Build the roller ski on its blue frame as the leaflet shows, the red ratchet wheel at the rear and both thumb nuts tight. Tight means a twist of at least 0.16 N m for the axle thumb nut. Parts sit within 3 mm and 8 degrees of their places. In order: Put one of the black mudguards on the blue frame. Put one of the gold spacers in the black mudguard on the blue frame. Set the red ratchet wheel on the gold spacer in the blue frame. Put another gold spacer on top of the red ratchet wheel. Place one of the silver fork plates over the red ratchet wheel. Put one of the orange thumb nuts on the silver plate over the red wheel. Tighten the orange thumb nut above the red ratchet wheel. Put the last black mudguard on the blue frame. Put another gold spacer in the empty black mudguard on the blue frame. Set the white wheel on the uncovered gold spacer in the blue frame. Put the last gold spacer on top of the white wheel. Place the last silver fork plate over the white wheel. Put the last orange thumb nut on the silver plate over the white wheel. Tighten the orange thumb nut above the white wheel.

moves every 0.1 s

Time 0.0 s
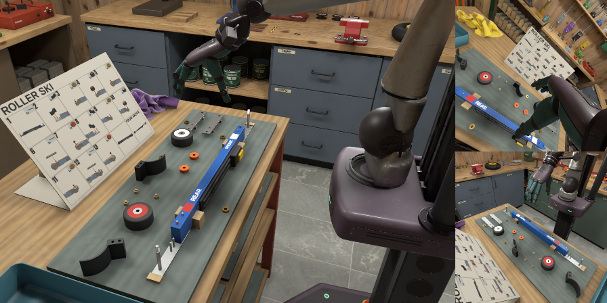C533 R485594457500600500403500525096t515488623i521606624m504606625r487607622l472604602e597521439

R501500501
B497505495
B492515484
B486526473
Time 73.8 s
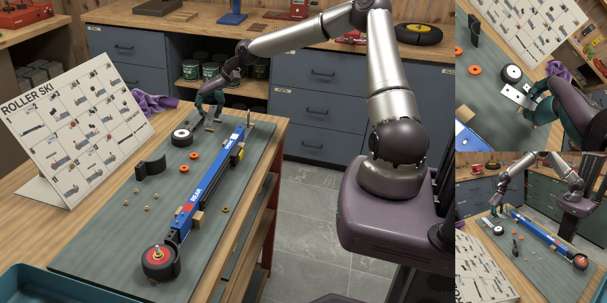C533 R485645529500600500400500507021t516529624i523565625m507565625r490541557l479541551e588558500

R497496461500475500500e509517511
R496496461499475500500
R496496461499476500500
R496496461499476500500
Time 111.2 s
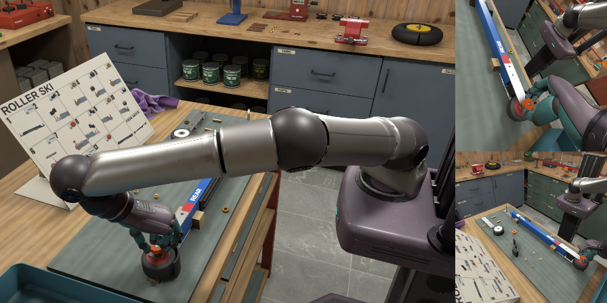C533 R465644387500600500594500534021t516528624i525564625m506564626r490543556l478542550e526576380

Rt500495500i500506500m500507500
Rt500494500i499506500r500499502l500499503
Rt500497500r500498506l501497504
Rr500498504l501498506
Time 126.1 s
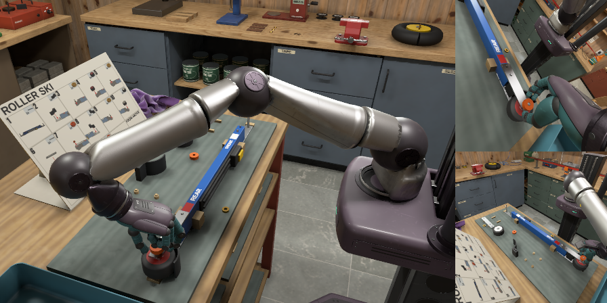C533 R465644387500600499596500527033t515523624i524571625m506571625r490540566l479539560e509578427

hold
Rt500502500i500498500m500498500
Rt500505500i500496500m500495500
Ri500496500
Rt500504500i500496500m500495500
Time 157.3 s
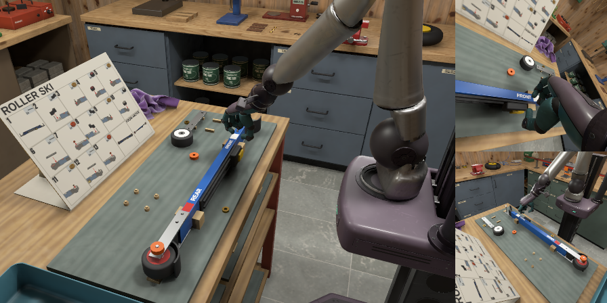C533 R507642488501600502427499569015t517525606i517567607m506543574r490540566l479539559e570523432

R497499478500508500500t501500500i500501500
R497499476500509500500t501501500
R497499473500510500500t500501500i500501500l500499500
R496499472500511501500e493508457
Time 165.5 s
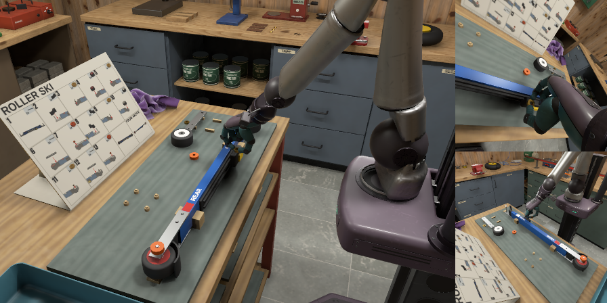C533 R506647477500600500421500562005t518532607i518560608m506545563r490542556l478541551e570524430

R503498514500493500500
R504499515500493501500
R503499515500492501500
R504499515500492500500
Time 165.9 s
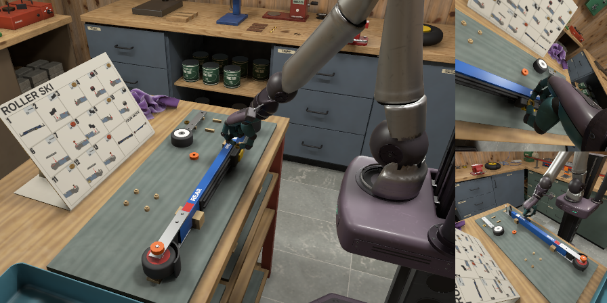C533 R507646482500600500415500553005t518532607i518560608m506545563r490542556l478541551e575523441

R504498515500492500500
R504498514500492500500
R503498515500492501500
R503498515499492501500
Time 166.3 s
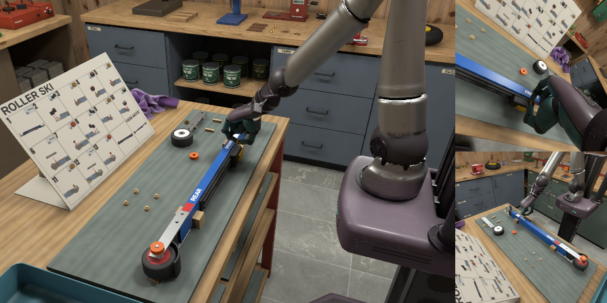C533 R508646487501600500411500545005t518532607i518560608m506545563r490542556l478541551e582525452

R503497517499492501500
R504497521500489500500
R505496527500486501500
R506496533500482501500e556538564
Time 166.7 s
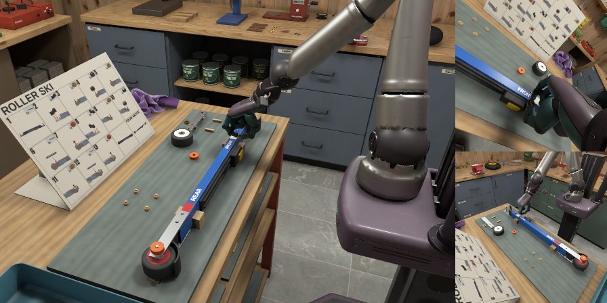C533 R509645494501600500406501533005t518532607i518560608m506545563r490542556l478541551e593530467

R507495539500480501500e563553568
R507495543500477501500e561564565
R508495545500476500500e556573560
R509495546500475500500
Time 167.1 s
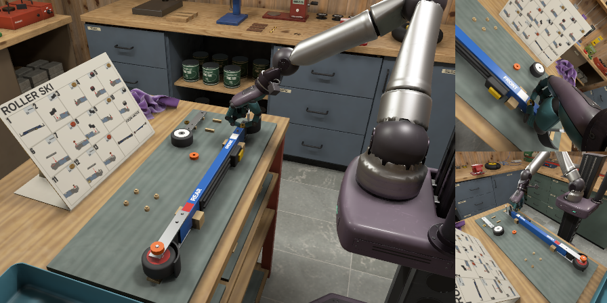C533 R511644508500600500400500508005t518532607i518560608m506545563r490542556l478541551e613549489

R509495545500475500500
R508496544500475501500
R508496544500476501500
R508497544500476500500
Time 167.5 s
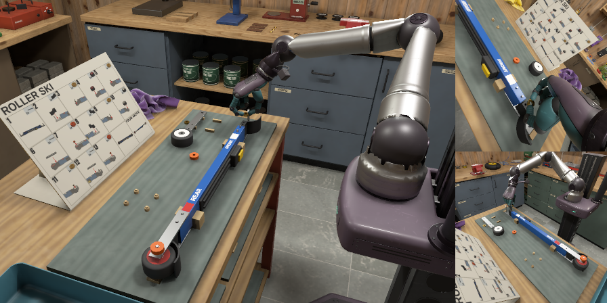C533 R513643523500600500402500480005t518532607i518560608m506545563r490542556l478541551e621571502

R508497543500476500500
R507499539500477500500
R506501532500481500500
R504504523500486500500
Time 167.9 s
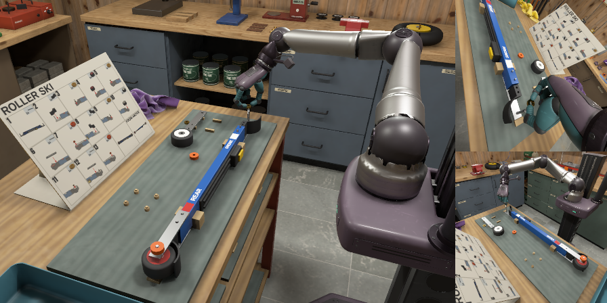C533 R516643536499600499410499457005t518532607i518560608m506545563r490542556l478541551e616583508

R502504513
R501504505
R501502501501499499500
hold
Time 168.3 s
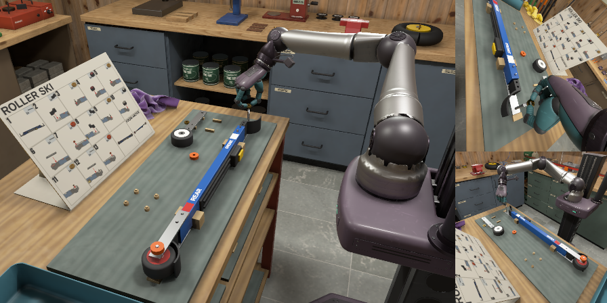C533 R516644539500600500412500452005t518532607i518560608m506545563r490542556l478541551e614585510

hold
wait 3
R500499498
Rt502506497r500501500e501504501
hold
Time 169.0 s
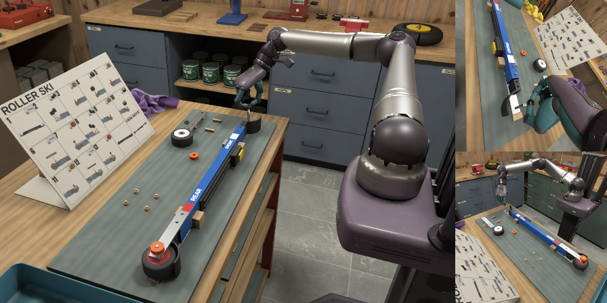C533 R516644539500600500412500452005t518532607i518560608m506545563r490542556l478541551e613585510

hold
hold
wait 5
R500499498
R500499497
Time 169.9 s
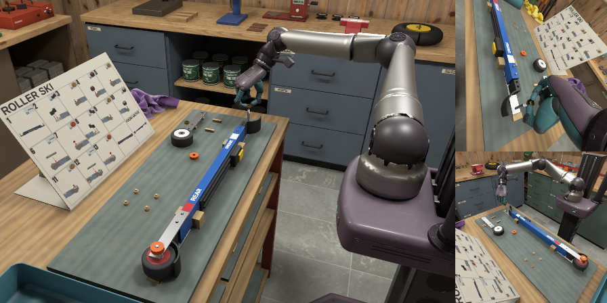C533 R516644539500600500412500452005t519532607i518560608m506545563r490543556l478541551e614586510

hold
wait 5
R501500499
R501502499
R501504499
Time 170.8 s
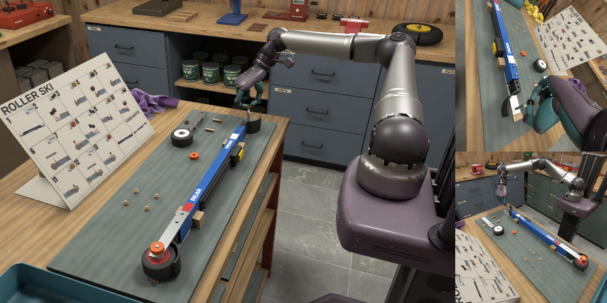C533 R516644538500600500412500452005t519532607i518560608m506545563r490543556l478541551e614586510

R501506499
R501508498t500505497
R501511498
R501516498
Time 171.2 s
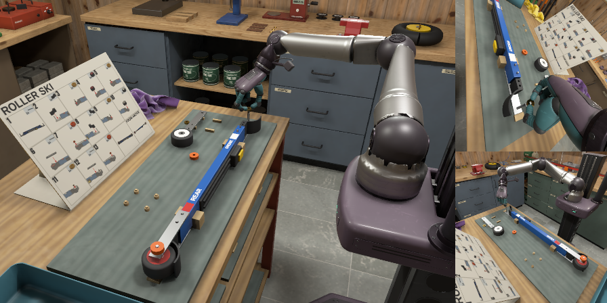C533 R516647538500600500412500452005t518532607i518560608m506545563r490543556l478541551e614587510

R500521499
R500525499
R500527499
R501527499
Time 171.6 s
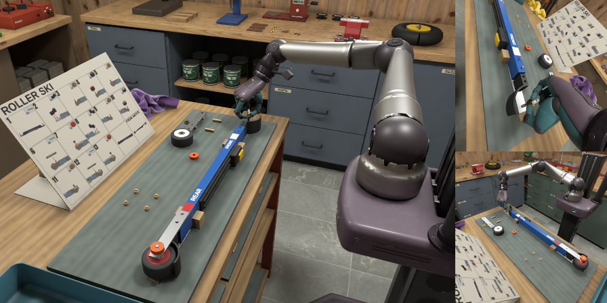C533 R516655538500600500412500452005t518532607i518560608m506545563r490543556l478541551e614591511

R501526499
R501520499
R500513499
hold
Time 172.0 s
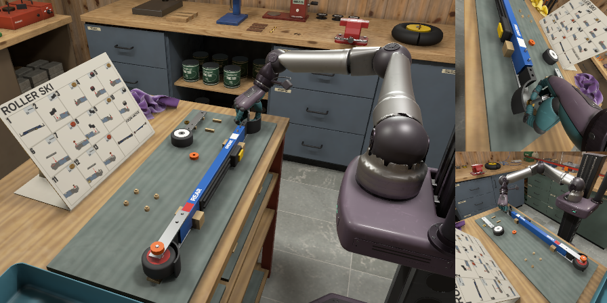C533 R516662538500600500412500452005t518532607i518560608m506545563r490543556l478541551e613594512

hold
hold
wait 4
Rt500503499i501497499
Rt499500500i500499500
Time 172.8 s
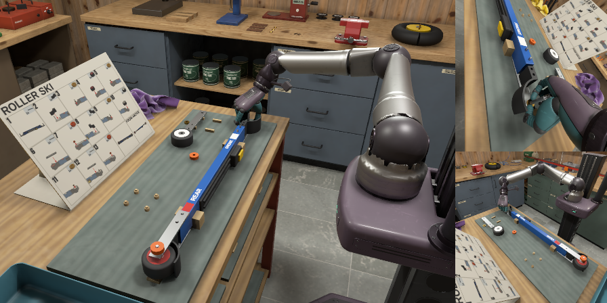C533 R516663538500600500412500452005t518532607i518560608m506545563r490543556l478541551e613594512

Rt500498500i500502500
Rt500495500i499504500
hold
hold
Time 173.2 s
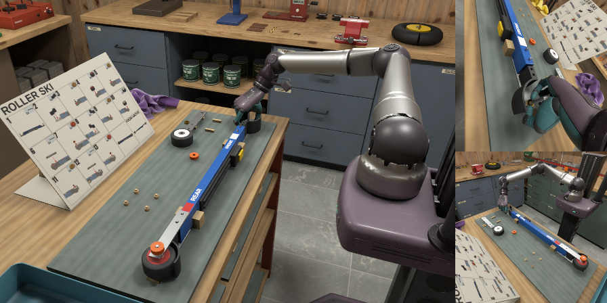C533 R516663538500600500412500452010t518529606i518563608m506545563r490543556l478541551e613594512

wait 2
R501498498
R501496498e502503500
R501489499
R500479499t500501500i500501500m500500501r500500501l500500501
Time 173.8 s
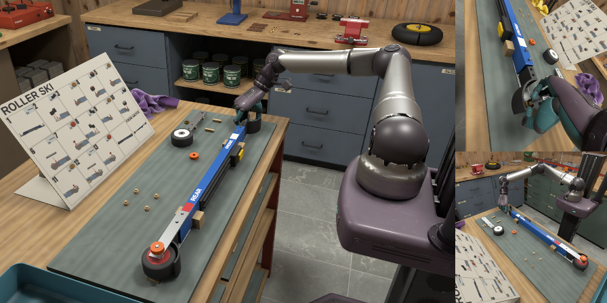C533 R516662538500600500412500452012t518528607i518564608m506545563r490543556l478541551e614595512

R500470499
R500463499m500499502r500499501l500499501
R501465498m500499505r500498503l500499501
R500471499t499500500m500499507r500497504l501497503
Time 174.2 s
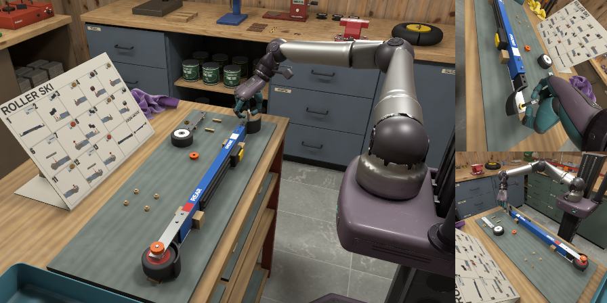C533 R516651538500600500412500452011t518529607i518565608m506544565r490542557l478541552e614589511

R500481498m500499507r500499507l501499506
R500490499m500500506l501499505
hold
Rr500500502l500500502
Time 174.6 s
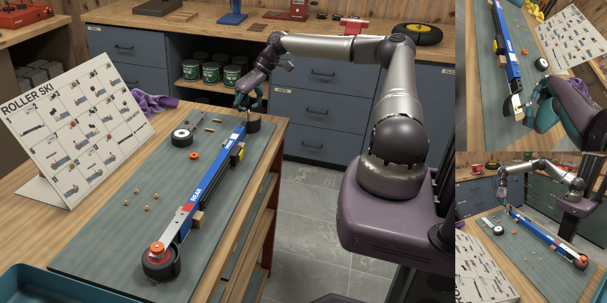C533 R516647538500600500412500452010t518529606i518565608m506543573r490540564l479539557e614587510

Rr500500502
Rm500500501l500500502
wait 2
Rt500499501i500502502
Rt500493509i499510511m499501510
Rt501481517i500525517m498514535
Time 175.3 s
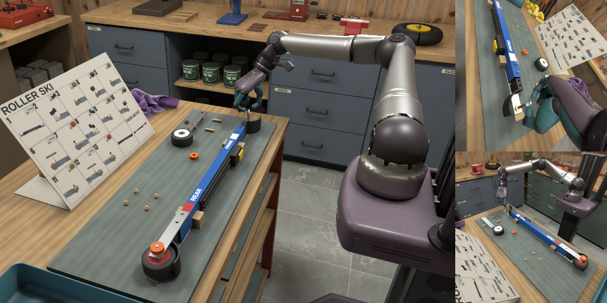C533 R516647538500600500412500452013t518527609i517568612m506543576r490540566l478539560e614587510

Rt501468516i503534513m499537547
Rt501468508i506529505m501558539
Rt498478501i506515500m502544518
Rt497490499i504506499m501530503
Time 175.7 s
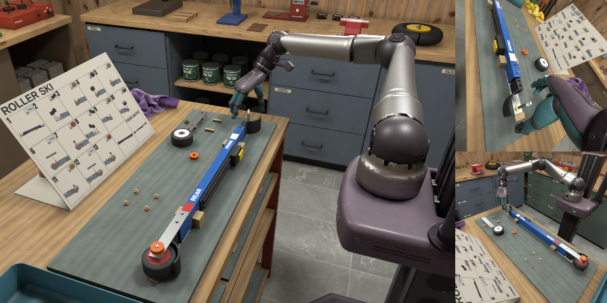C533 R516647538500600500412500452085t519495625i521603625m505587625r490540566l478539560e614587510

Rt497495499
hold
hold
R501492499t499510501i500489501m500490500
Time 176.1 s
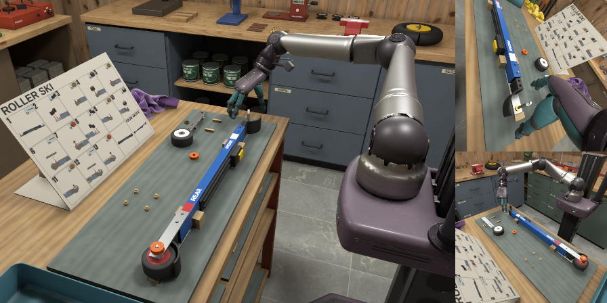C533 R516647538500600500412500452096t515488623i524606624m506606625r490540566l478539560e614587510

R500484498t500505501i500498501m500498500
R496474497t500507501i500496500m500497500
R490470494i500499500m501500500e493488498
R477474488500502500500t500509502i500493501m500495500r500500499l501500499e486489500
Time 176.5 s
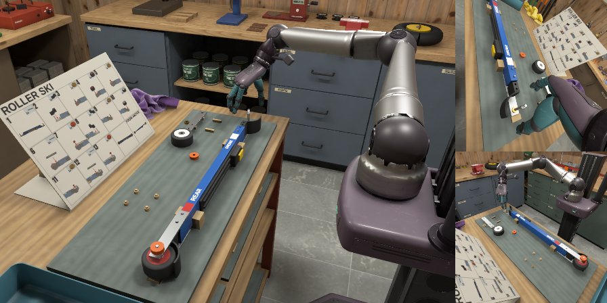C533 R515640538500600500412500452089t515495624i523598627m506601625r490540566l478539560e613583509

R465484483500503500500t500503500i500502499m500496500r500499500l501500500
R453497477500504500500i500505498m500496500
R446505474500504500500i500506498
R442510473500504501500i501505498
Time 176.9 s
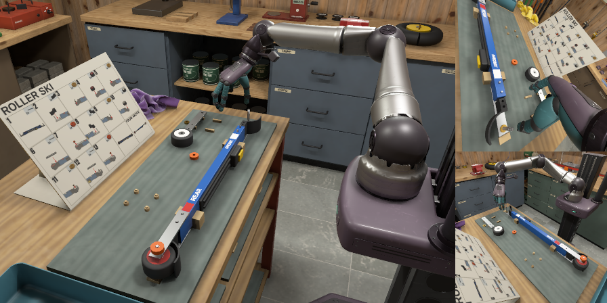C533 R504637533500600500411500455082t515499625i523595627m506597625r490540566l479539559e604581510

R441511472500504501500i501505498r500501500
R441511472501504501500i501505498e455502503
R441511472501504500500t500505501i500507498m500498500
R443512472501504500500t500512501i500503499m500495500r500500497l500500498
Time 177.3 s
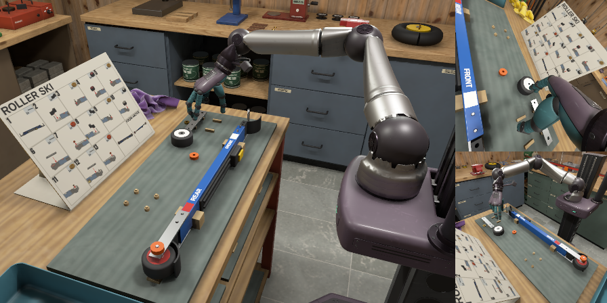C533 R484641524500600500409500459082t515499624i524595627m506596625r490540566l479539559e589581511

R446512473500504501500t500499500i500504498m500500499r500499500l500500501
R455513478500503501500i500503498m500501499r500500501l500500501
R466512483500502501500m500503500l500500501
R480510490
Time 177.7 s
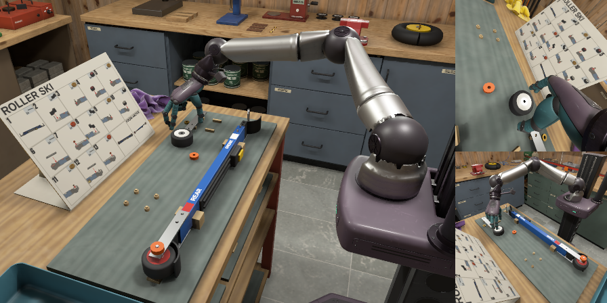C533 R465646516500600500407500463081t515499625i523595627m506595625r490540566l479539560e575582510

R490507494i501504498
R497503498501501501500i501506498
Rt500507501i500505499m500496500r500500498l500500499
R501500499t500514501i500502500m500493500r500500497l500500497
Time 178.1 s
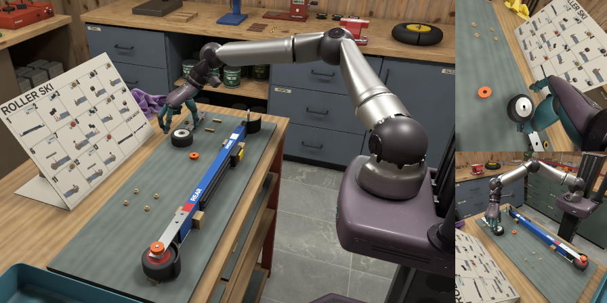C533 R463648514500600500407500464082t515499625i523597627m506595625r490540566l479539560e573583510

R501500499500500500500t500518501i500498501m500491500r500500497l501500497
Rt500494499i500502499m500503500r500500501l500500501
Ri500502499
Ri500504498
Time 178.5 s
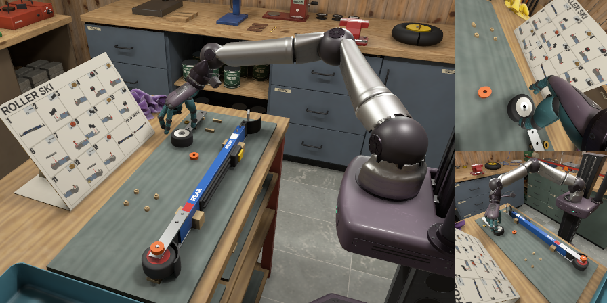C533 R463648514500600500407500464076t515504625i523596627m506593625r490540565l479539559e573583510

hold
Ri501504498
Ri501504498
Rt500504500i501507498m500498500
Rt500511501i500504499m500495500r500500498l501500498
Rt500518501i500499500m500492500r500500497
